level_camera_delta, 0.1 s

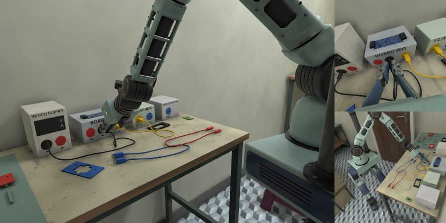R -228 283 780, -51 60 61, 76 -1 65, 11. Camera 340, -1 28 96, 100 4 0

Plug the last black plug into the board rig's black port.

R494499508500500500490
